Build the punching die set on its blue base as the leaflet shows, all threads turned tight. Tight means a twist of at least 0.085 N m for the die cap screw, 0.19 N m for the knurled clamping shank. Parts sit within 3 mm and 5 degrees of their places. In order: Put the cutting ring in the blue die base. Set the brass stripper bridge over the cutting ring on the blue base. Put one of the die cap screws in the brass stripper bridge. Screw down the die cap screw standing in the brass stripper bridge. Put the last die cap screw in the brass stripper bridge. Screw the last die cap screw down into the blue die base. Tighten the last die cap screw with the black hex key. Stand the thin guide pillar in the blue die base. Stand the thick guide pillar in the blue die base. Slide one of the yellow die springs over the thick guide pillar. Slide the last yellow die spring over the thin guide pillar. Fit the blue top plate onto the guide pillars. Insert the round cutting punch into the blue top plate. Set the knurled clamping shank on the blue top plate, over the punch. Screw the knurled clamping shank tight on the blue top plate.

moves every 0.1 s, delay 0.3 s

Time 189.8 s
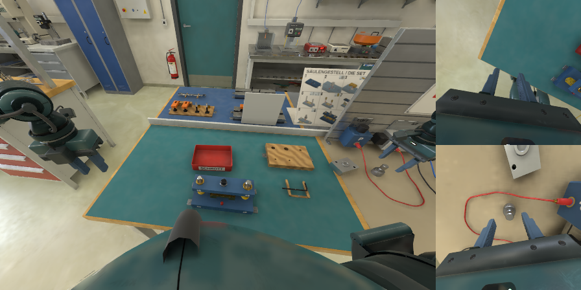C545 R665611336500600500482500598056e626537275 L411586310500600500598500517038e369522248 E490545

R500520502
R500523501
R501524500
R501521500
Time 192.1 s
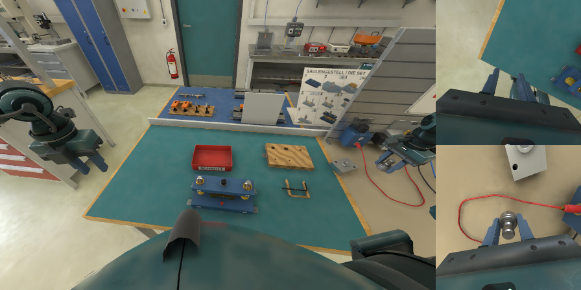C545 R663615336500600500479500598035e626538275 L411586310500600500598500517038e369522248 E490545

R444493491500480501500
R444493491499479501500
R443494491499479500500
R443494491499479501500e501504495 Le500500501
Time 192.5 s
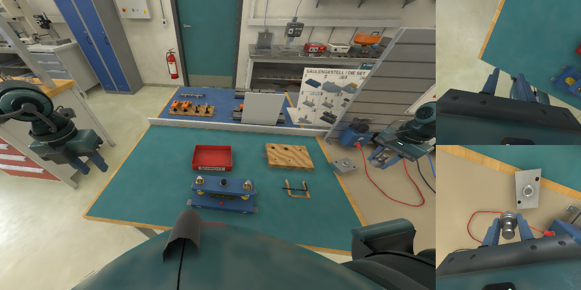C545 R645607333501600501456500590035e631538260 L411586310500600500598500517038e369522248 E490545

R444494491499479501500
R445493492500479501500
R444493491500479500500
R444493491499480501500
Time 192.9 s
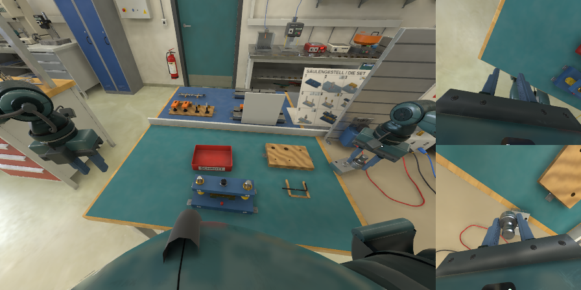C545 R622604329501600500432500573035e632539256 L411586310500600500598500517038e370522248 E490545

R444493491499480501500
R443493491499479501500
R444493491500479500500
R444493491500479500500
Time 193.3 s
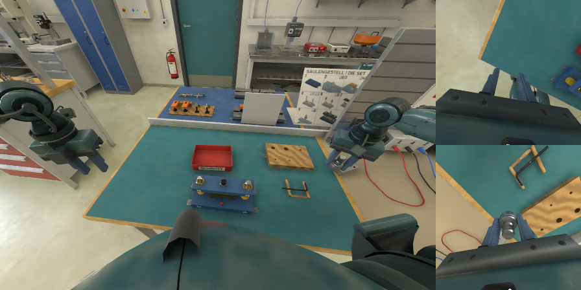C545 R599601326501600501413500550035e631538258 L411586310500600500598500517038e369522248 E490545

R445493491500480500500e487487534
R445492491500480501500e483484538
R445492491500480501500e478483541
R445493491499479500500e473484544
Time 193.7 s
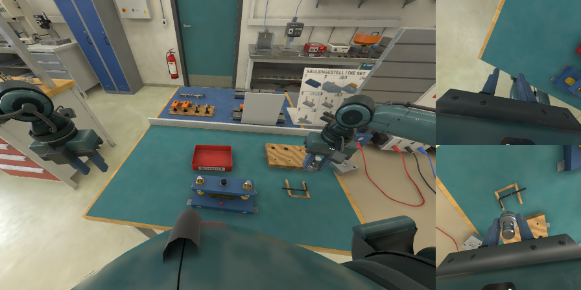C545 R575598322501600500402501521035e628535270 L411586310500600500598500517038e369522248 E490545

R445493492500479500500e469486544
R445493492500480501500e464485542
R445493491500480501500
R444495491500480500500
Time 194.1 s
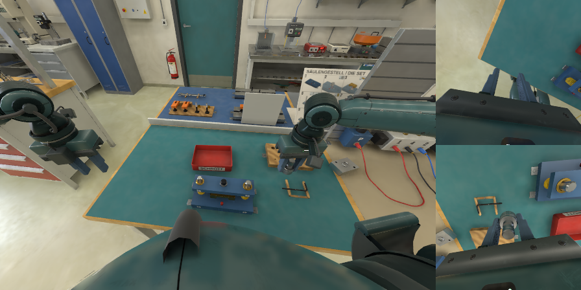C545 R552595318501600500400501492035e619528287 L411586310499600500598500517038e369522248 E490545

R444497491500480500500
R445500491500480501500
R448504492500480501500e449497526
R458510494500484501500e456500519
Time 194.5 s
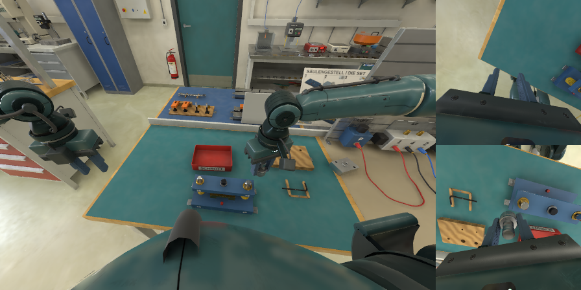C545 R529593315501600500407501463035e602523305 L411586310499600500598501517038e369522248 E490545

R472514496500490500500
R487510498500495500500
R496504499
R500500500
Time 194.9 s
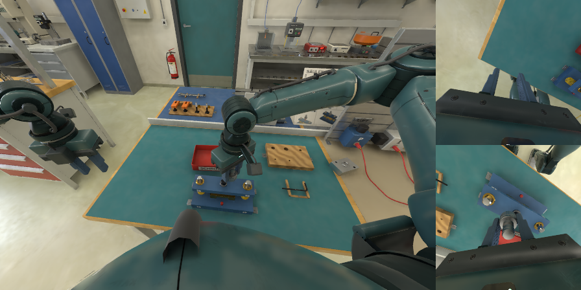C545 R508595311500600500421500439035e581522316 L411586310500600500598500517038e370522248 E490545

hold
hold
hold
R501499500
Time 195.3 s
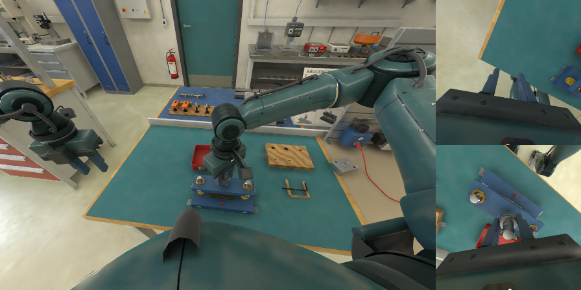C545 R504598311500600500424500435035e576523318 L411586310500600500598500517038e369522248 E490545

hold
hold
R500499500
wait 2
R500500501
R499502502
R498504502
R498505501
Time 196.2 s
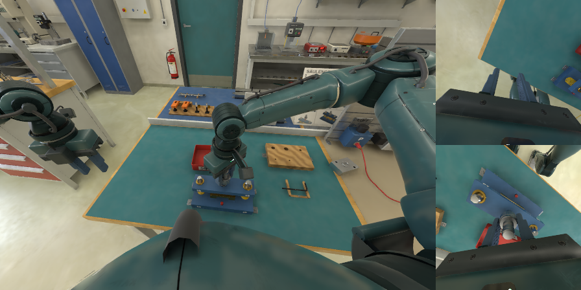C545 R504597311500600500424500435035e577523318 L411586310500600500598500517038e369522248 E490545

R499507500
R500509500500500501500
R500508500
R500506500
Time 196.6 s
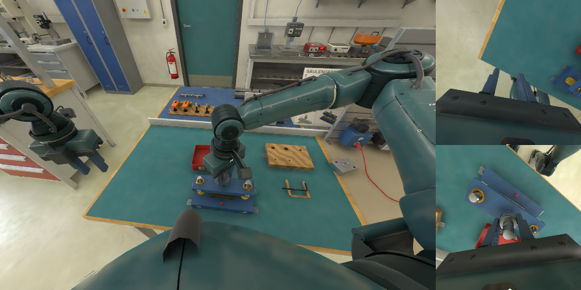C545 R504599311500600500424500435035e576524318 L411586310500600500598500517038e369522248 E490545

R500503500
hold
hold
hold
